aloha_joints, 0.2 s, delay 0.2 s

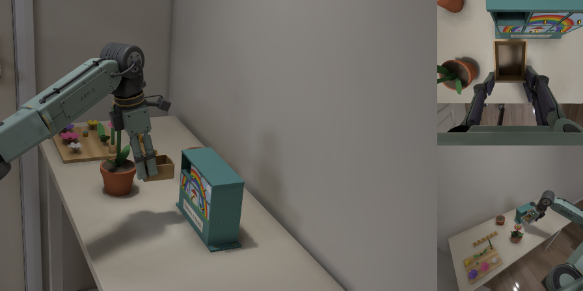R joints 78 102 -62 117 108 -98 -149, 638 -101 145, 20 5 -98, 23 -97 0, 53. Torso joints 568. Base. Camera 542 -1390 746, 19 90 -39, 98 -17 8
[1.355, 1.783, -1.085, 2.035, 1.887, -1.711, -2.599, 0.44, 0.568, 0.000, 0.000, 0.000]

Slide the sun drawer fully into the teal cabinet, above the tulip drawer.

[1.296, 1.796, -1.128, 1.969, 1.857, -1.694, -2.613, 0.38, 0.568, 0.000, 0.000, 0.000]
